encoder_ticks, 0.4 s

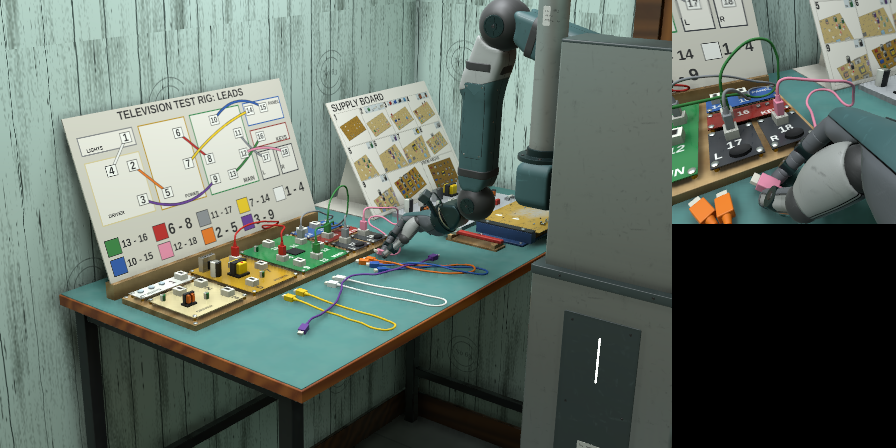R joints -91 66 113 -55 59, 14 558 13, -52 48 -71, 67 74 1, 1, tips 17 35 125, 16 58 126, 6 44 66. Torso joints 695. Base. Camera -1543 -554 698, 74 60 -31, 63 -78 0
1013,2795,3337,1426,2714,1,17,35,125,16,58,126,6,44,66,695,0,0,2048

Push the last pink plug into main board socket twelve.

1016,2898,3294,1231,2868,0,17,43,123,17,54,125,6,44,67,694,0,0,2048
